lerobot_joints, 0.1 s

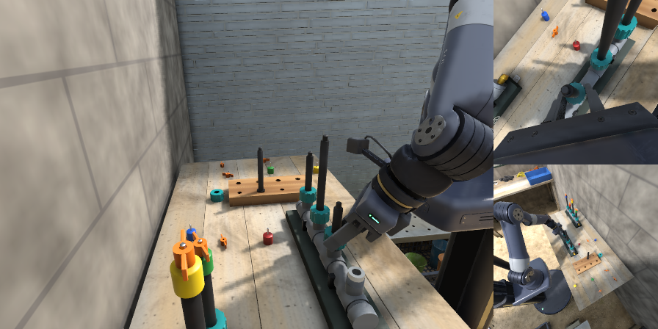R joints -50 43 90 -43 55 -63, 448 265 98, 42 -36 -83, -64 -77 0, 37. Torso joints 514. Base. Camera 628 636 401, -7 -92 -39, -99 10 -4
{"j1.pos": -49.6, "j2.pos": 43.0, "j3.pos": 90.0, "j4.pos": -42.6, "j5.pos": 55.4, "j6.pos": -63.1, "grip.pos": 34, "t1.pos": 513.8, "forward.pos": 0.0, "left.pos": 0.0, "turn_left.pos": 0.0}

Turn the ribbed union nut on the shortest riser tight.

{"j1.pos": -48.6, "j2.pos": 47.9, "j3.pos": 80.4, "j4.pos": -34.6, "j5.pos": 68.1, "j6.pos": -53.6, "grip.pos": 25, "t1.pos": 513.9, "forward.pos": 0.0, "left.pos": -0.1, "turn_left.pos": 0.0}
